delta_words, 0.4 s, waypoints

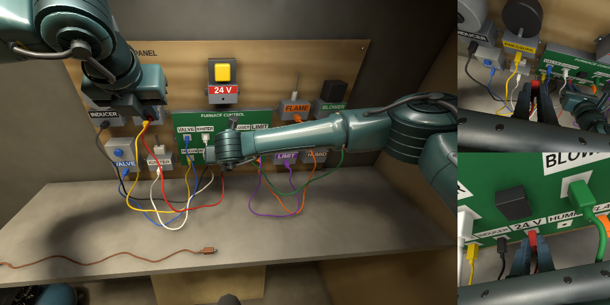R -14 358 465, -8 70 71, 100 2 8, 12. L -165 159 362, -6 77 64, 100 1 9, 12. Base. Head 0 35. Camera 478, 0 58 81, 100 0 0

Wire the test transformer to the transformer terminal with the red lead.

R tipnear 1 open 15 L right 0 tipaway 0 close 12 B500500499
